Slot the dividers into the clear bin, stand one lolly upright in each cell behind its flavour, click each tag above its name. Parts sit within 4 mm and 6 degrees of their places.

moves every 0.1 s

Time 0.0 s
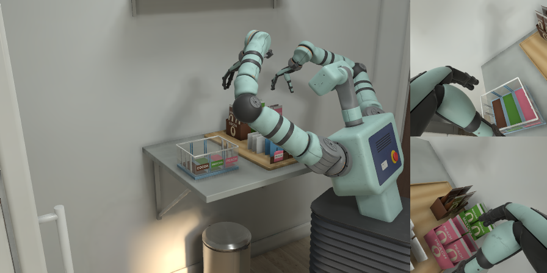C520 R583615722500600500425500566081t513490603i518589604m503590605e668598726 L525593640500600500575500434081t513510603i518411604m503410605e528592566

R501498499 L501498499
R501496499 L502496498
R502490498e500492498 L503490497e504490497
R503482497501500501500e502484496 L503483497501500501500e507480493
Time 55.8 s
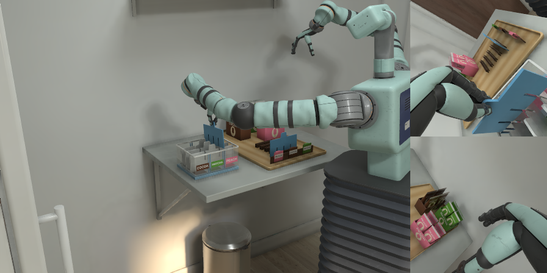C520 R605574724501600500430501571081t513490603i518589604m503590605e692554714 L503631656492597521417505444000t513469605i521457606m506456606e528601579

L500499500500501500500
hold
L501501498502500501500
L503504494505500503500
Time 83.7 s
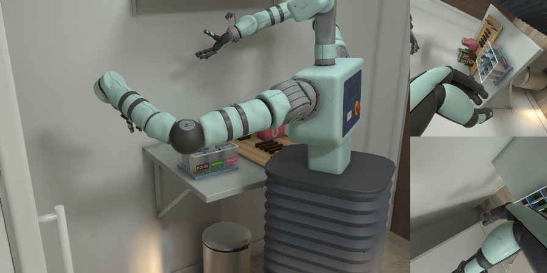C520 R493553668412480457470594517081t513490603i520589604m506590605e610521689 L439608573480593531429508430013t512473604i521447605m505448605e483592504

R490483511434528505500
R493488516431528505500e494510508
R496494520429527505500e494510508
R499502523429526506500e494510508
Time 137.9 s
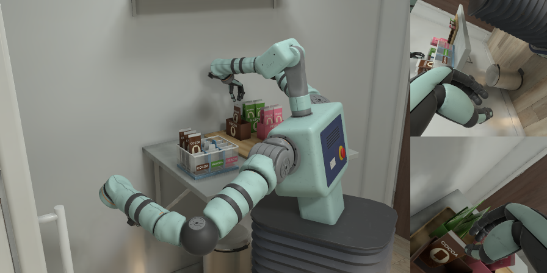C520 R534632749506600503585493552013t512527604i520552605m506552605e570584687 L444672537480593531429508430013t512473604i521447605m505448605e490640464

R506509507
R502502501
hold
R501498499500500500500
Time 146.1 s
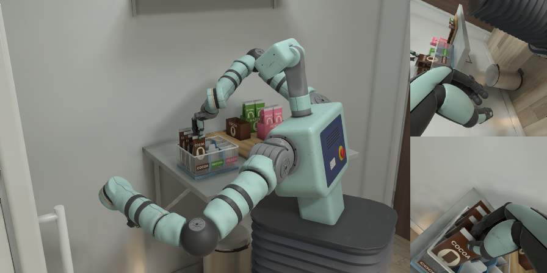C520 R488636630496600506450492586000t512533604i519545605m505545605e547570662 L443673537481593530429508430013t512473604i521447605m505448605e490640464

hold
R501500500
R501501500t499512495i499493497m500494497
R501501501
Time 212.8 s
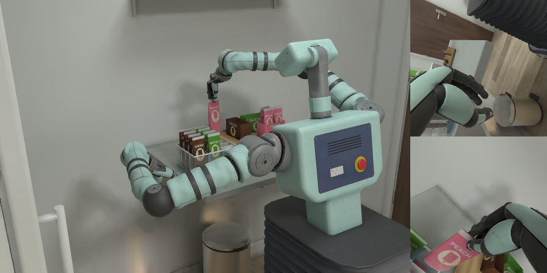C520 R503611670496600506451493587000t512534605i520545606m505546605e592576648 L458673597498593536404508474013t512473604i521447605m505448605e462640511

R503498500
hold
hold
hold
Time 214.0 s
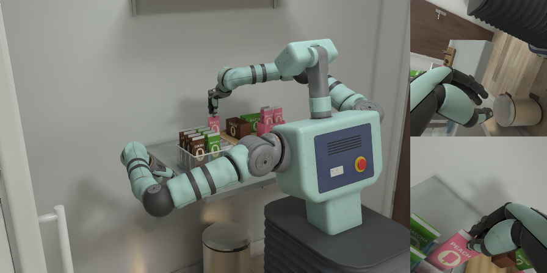C520 R503627670494600505461493592000t512534605i520545606m505546605e591581650 L458673597498593536404508474013t512473604i521447605m505448605e462640511

R502527499
R502515499
R502506499
hold
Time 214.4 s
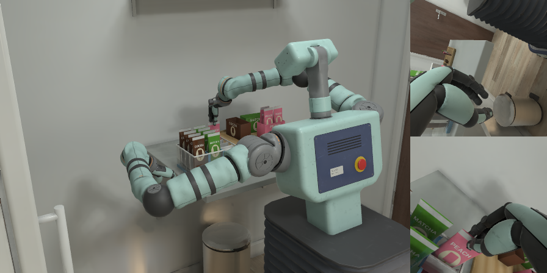C520 R504636670494600505461493592000t512534605i520545606m505546605e591585652 L458673597498593536404508474013t512473604i521447605m505448605e462640511

hold
hold
R501499500
R501501500
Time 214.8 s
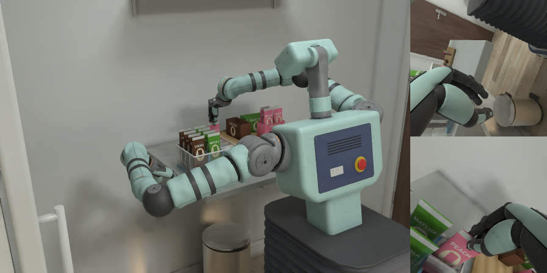C520 R504636670494600505461493592000t512534605i520545606m505546605e591585652 L458673597498593536404508474013t512473604i521447605m505448605e462640511

R502501500
R502501500
R502501499t501515494m500493496
R502501499
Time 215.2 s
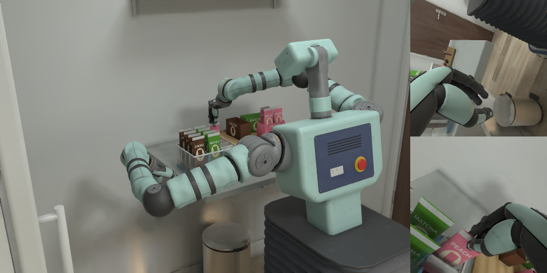C520 R504637670494600506461493592000t512534605i520545606m506546605e591585652 L458673597498593536404508474013t512473604i521447605m505448605e462640511

hold
Rt501511496i498494498m499495498
Rt500504499i499498499m499498499
Rt500499500i500501500m500501500
Rt500499500i500501500m500501500
Rt500498500i500502500m500502500
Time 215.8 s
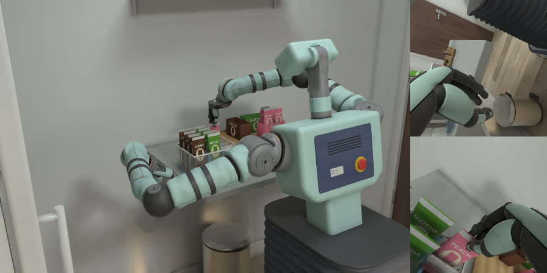C520 R504637671494600505461493592002t512532605i520546606m506548605e591585652 L458673597498593536404508474013t512473604i521447605m505448605e462640511

Rt500498500i500503500m500503500
Rt501494500i500507500m500506500
hold
Ri500504499m500503500
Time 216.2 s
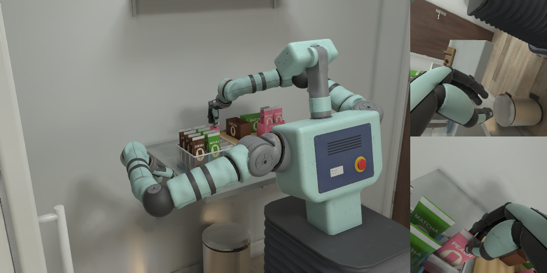C520 R504638671494600505461493592012t512528605i520552606m506553605e591586652 L458673597498593536404508474013t512473604i521447605m505448605e462640511

Rm500500501
Rm500499500
hold
hold
R503493500i500499500
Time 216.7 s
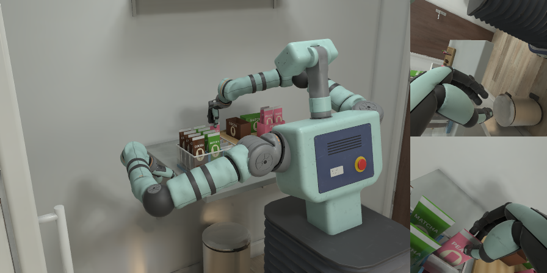C520 R504637671494600505461493592014t512526605i520553605m506552605e591586652 L458673597498593536404508474013t512473604i521447605m505448605e462640511

R505487502
R509480506
R514476511
R520478516500499500500
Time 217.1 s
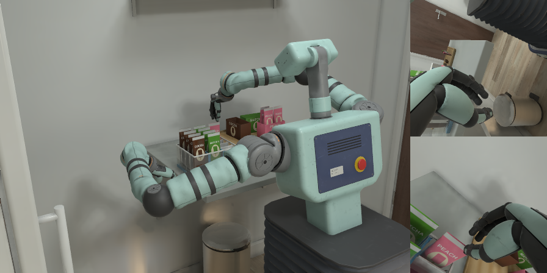C520 R507630674494600505461493592014t512526605i520552605m506552605e595582653 L458673597498593536404508474013t512473604i521447605m505448605e462640511

R525483522
R531490528500499499500
R535495532
R537497534500499500500e532503512
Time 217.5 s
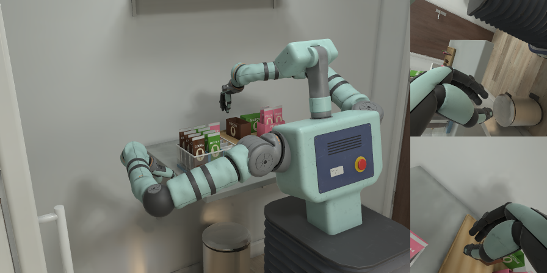C520 R519626686495600505459493591014t512526605i520552605m506552605e607582659 L458673597498593536404508474013t512473604i521447605m505448605e462640511

R538499534500498499500
R538498534501498499500
R538498534
R538499534500499500500
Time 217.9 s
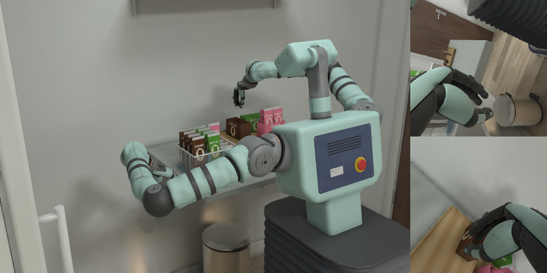C520 R535625702495600506457493590014t512526605i520552605m506552605e621584664 L458673597498593536404508474013t512473604i521447605m505448605e462640511

R538499534500499499500
R537499534500499499500
R537499534500498499500
R536499533
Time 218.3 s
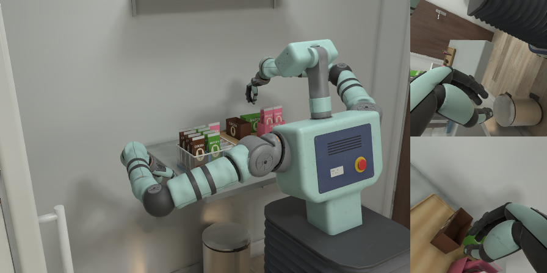C520 R550626719496600505455494589014t512526605i520552605m506552605e632589667 L458673597498593536404508474013t512473604i521447605m505448605e462640511

R534501531501499500500e513506501
R530506526e511507501
R525510521
R519515516500499499500
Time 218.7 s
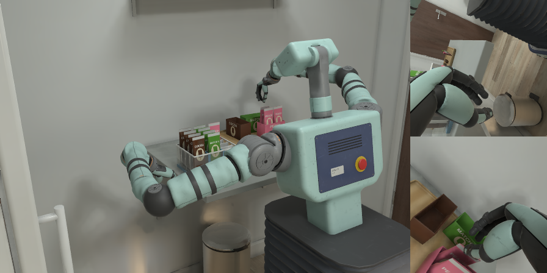C520 R563629731496600506454493588014t512526605i520552605m506552605e638592667 L458673597498593536404508474013t512473604i521447605m505448605e462640511

R514514512
R508508506
hold
R501499498
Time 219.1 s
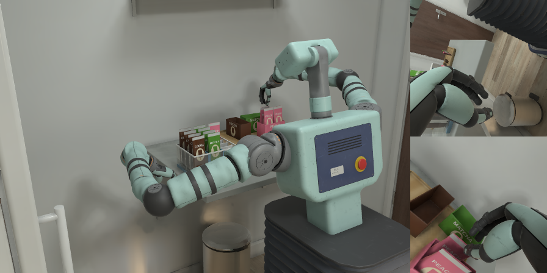C520 R566633735497600506453494588014t512526605i520552605m506552605e639595668 L458673597498593536404508474013t512473604i521447605m505448605e462640511

hold
hold
hold
hold
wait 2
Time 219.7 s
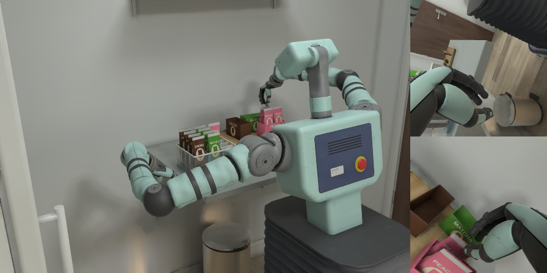C520 R566633735497600506453494588014t512526605i520552605m506552605e639595668 L458673597498593536404508474013t512473604i521447605m505448605e462640511

R500500500501497501500
R500502501501494501500
R501506500500495500500
R501510499t500505499i500498500m500498500
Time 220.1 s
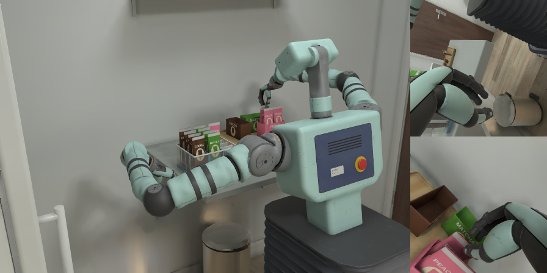C520 R566636735496600506448493585014t512526605i520552605m506552605e640596668 L458673597498593536404508474013t512473604i521447605m505448605e462640511

R501510499t500507499i500496500m500496500
R501507499m500496500
R501504499t500505500i500496500m500495500
Rt500503500i500496500m500495500
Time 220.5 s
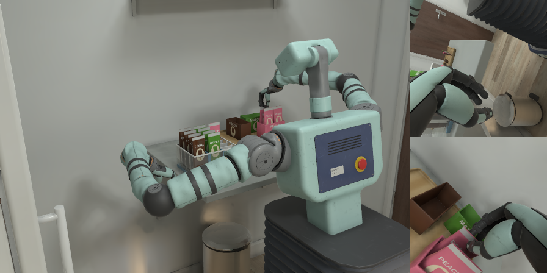C520 R566639735496600506447493585003t513533604i520548605m506548605e640598669 L458673597498593536404508474013t512473604i521447605m505448605e462640511

Rt500503500i500496500m500495500
Rt500501500i499500500m499500500
Rt501507497i499498499m499498498
Rt502513495i499496498m499496497
R502498499t502515494i499494498m500493497
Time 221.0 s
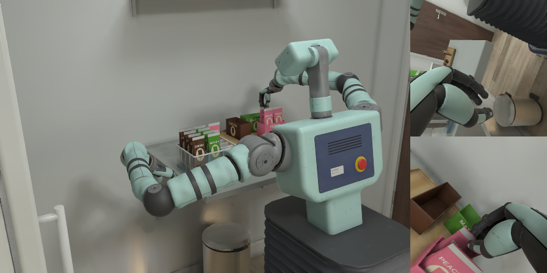C520 R566639735496600506447493585000t513534604i520547605m505546605e640598669 L458673597498593536404508474013t512473604i521447605m505448605e462640511

R501493499
R501487499i499493497m500493497
R501476498
R501466499t501513495
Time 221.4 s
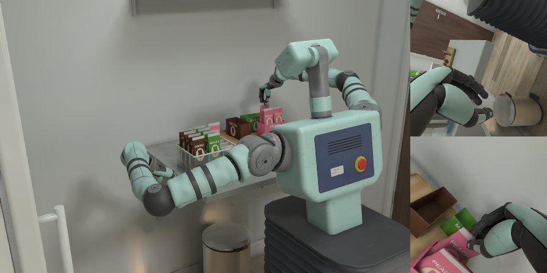C520 R566632735496600506448493585000t513534604i520546605m506546605e640596668 L458673597498593536404508474013t512473604i521447605m505448605e462640511

R501458499
R501452498
R500450497
R499450496e481480495
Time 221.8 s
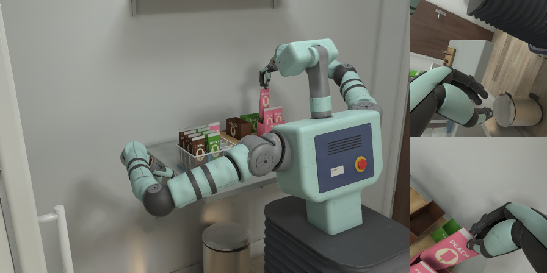C520 R565611735496600506447493585000t513534604i521546605m506546605e636589667 L458673597498593536404508474013t512473604i521447605m505448605e462640511

R495451492e479477493
R491455487
R486463481
R481473475500501500500
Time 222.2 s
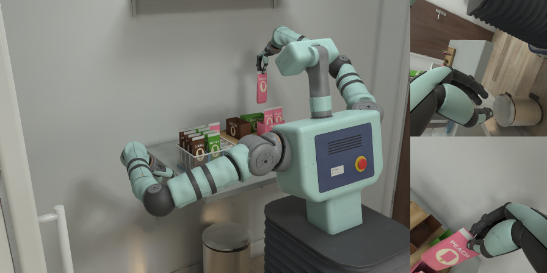C520 R560594728496600506448493585000t513534604i521546605m506546605e629580663 L458673597498593536404508474013t512473604i521447605m505448605e462640511

R476484470
R474492466500501500500
R472496463
R470498462
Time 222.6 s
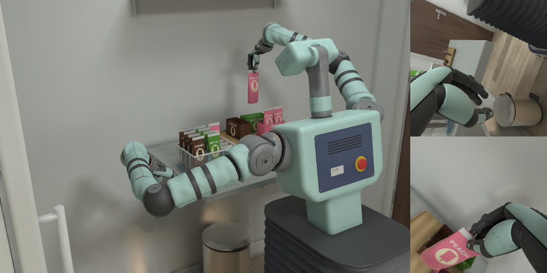C520 R550591715496600506449493586000t513534604i521546605m506546605e626575660 L458673597498593536404508474013t512473604i521447605m505448605e462640511

R469499462500501500500
R470498462e483489491
R470498461
R470499461
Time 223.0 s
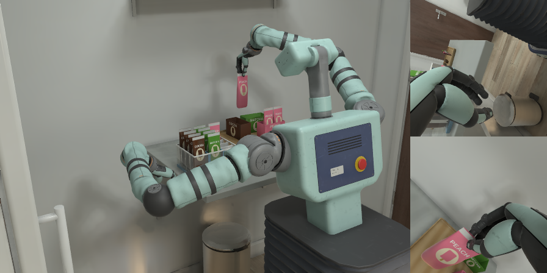C520 R534591695497600507450493586000t513534604i521546605m506546605e619570656 L458673597498593536404508474013t512473604i521447605m505448605e462640511

R470499462500501501500
R471498463
R471499462
R471503462499501500500
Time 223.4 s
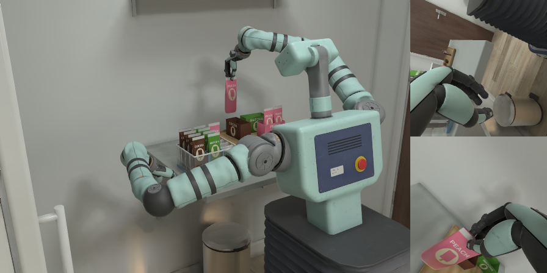C520 R521591678496600507451492587000t513534604i521546605m506546605e609566651 L458673597498593536404508474013t512473604i521447605m505448605e462640511

R473511465
R476519470
R481528475i498495498m498492496
R486533481
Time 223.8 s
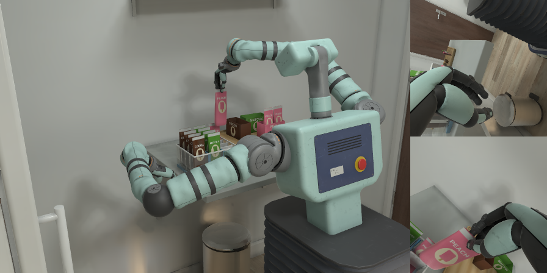C520 R510602665497600506452493587000t513534604i520546605m505546605e600567646 L458673597498593536404508474013t512473604i521447605m505448605e462640511

R491530487e489507499
R495523491
R499511495
R501502498
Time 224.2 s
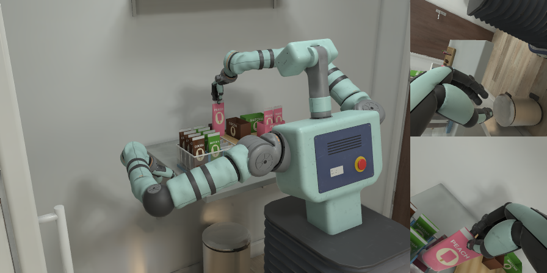C520 R508611662496600506452493587000t513534604i520546605m504545605e597569646 L458673597498593536404508474013t512473604i521447605m505448605e462640511

hold
hold
hold
hold
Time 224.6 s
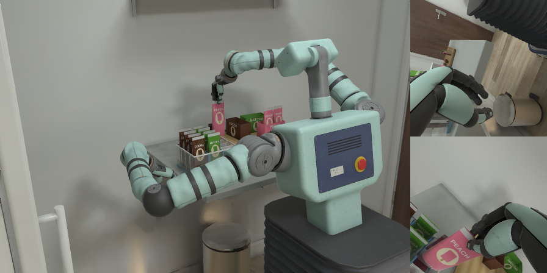C520 R508611662496600506451493587000t513534604i520546605m504545605e597569646 L458673597498593536404508474013t512473604i521447605m505448605e462640511

hold
R502498500500501500500
hold
hold
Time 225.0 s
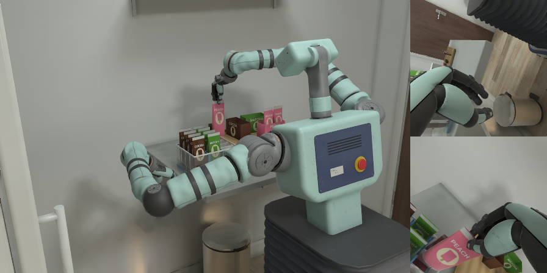C520 R508611662497600506452493588000t513534604i520546605m504545605e596569646 L458673597498593536404508474013t512473604i521447605m505448605e462640511

R502500499501499500500
R502502499501498500500
R502506500500497500500
R502512500501497500500
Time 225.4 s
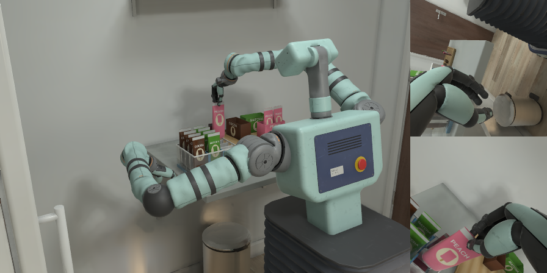C520 R508613662497600507450493586000t513534604i520546605m504545605e597570647 L458673597498593536404508474013t512473604i521447605m505448605e462640511

R501523500501498500500
R501533499500498500500
R501537499
R502536500
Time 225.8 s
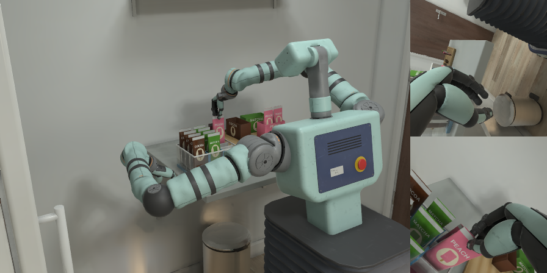C520 R508629662497600507447492585000t513534604i520546605m504545605e596575651 L458673597498593536404508474013t512473604i521447605m505448605e462640511

R502527500t500513495i499494498
R502516499
R502506499
R502500499
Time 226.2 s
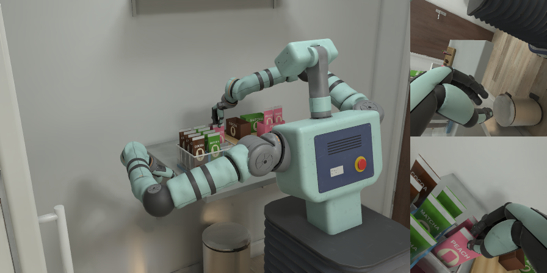C520 R508636662497600507447492585000t512534604i520546605m504545605e595579652 L458673597498593536404508474013t512473604i521447605m505448605e462640511

hold
hold
R501499500
R501500500
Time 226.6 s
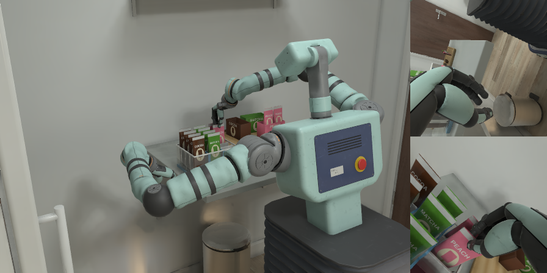C520 R508636662497600507447492585000t512534604i520546605m504545605e595579652 L458673597498593536404508474013t512473604i521447605m505448605e462640511

R502501500500501500500
R502501499
R501501499
hold
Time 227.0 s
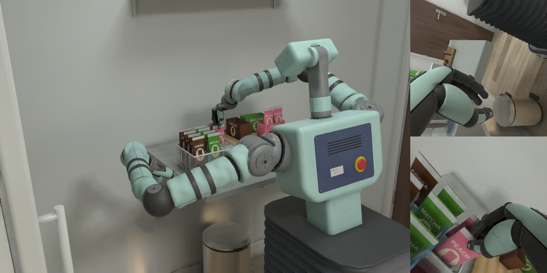C520 R508637662497600507448492585000t512534604i520546605m504545605e595580652 L458673597498593536404508474013t512473604i521447605m505448605e462640511

R502500500
Rt500510496i499495498m500495497
Rt500503499i500498499m500498499
R501500499t500499500i500501500m500501500
Rt500499500i500502500m500501500
Rt500498500i500502500m500502500
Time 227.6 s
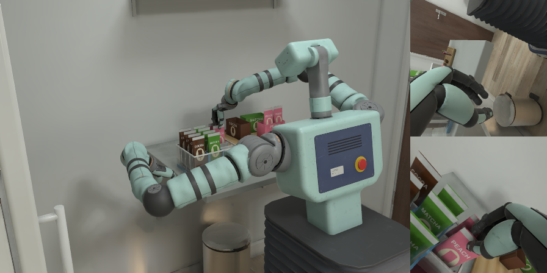C520 R508637662497600507448492585002t512532604i520547605m504547605e595580652 L458673597498593536404508474013t512473604i521447605m505448605e462640511

Rt500498500i500503500m500503500
Rt500495500i500504500m500505500
Rt501495500
Rm501503500
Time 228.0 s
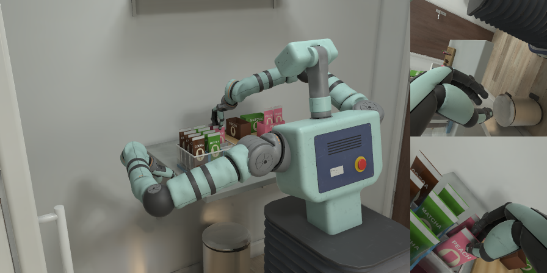C520 R508638662497600507448492585010t512528604i520551605m504551605e595580652 L458673597498593536404508474013t512473604i521447605m505448605e462640511

hold
hold
hold
R502494500
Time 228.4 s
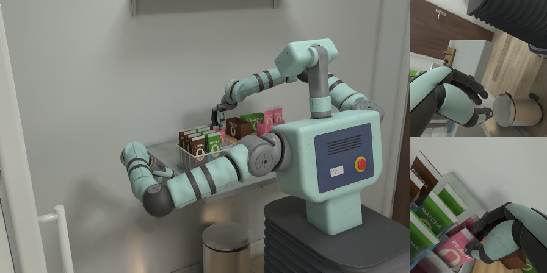C520 R508637662497600507448492585013t513527604i520552605m505552605e595580652 L458673597498593536404508474013t512473604i521447605m505448605e462640511

R503489500
R506484503
R509482507
R515485512
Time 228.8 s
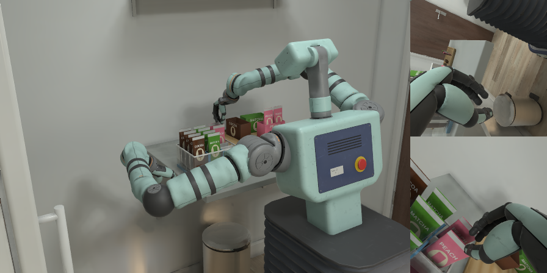C520 R510632664497600507448492585013t513527604i520552605m505552605e598578653 L458673597498593536404508474013t512473604i521447605m505448605e462640511

R520490517
R526494522
R531497527
R535498531
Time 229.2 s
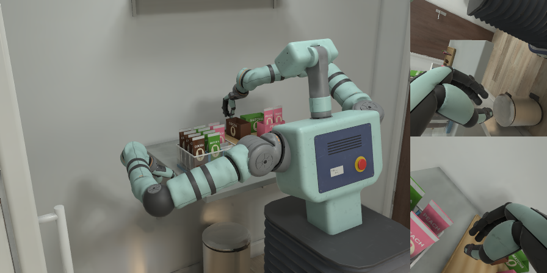C520 R522629676497600507448492585013t513527604i520552605m505552605e609578658 L458673597498593536404508474013t512473604i521447605m505448605e462640511

R537499532
R537499532500501500500
R537498533
R537498533e531506505
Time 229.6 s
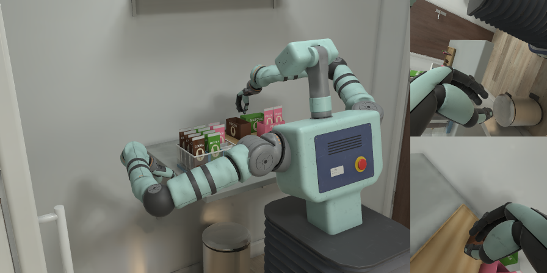C520 R535629690496600507449492585013t513527604i520552605m505552605e624581663 L458673597498593536404508474013t512473604i521447605m505448605e462640511

R537499533e530506503
R538499533
R537499533
R537498533
